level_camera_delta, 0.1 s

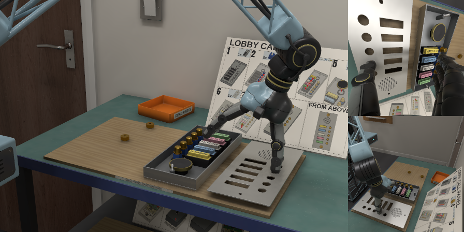R 178 479 1074, -33 93 17, -83 -37 42, 152, tips 0 -92 176, 30 90 178, 0 90 178, -30 91 178. Camera 557, 0 35 94, 100 -1 0

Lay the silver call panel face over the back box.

R502500499500500500499t500498499i500500500m500500501r500500500
